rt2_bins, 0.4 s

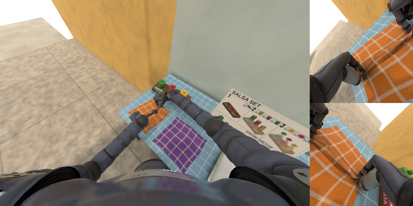R 597 -24 14, 0 0 -100, 61 79 0, 0, tips 15 26 124, 19 38 121, 6 44 65, -9 41 58, -21 41 53. L 454 116 15, 0 0 -100, -82 -57 0, 0, tips 15 -33 124, 18 -47 124, 6 -44 71, -10 -40 62, -21 -39 56. Base. Head 0 55. Camera 121 0 720, 57 0 -82, 0 -100 0

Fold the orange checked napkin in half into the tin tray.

0 127 128 151 128 128 128 255 128 128 128 128 128 128 128 129 127 128 129 127 128 129 127 128 128 150 128 128 128 254 128 128 128 128 128 128 128 128 126 128 128 126 128 128 127 128 128 128 128 128
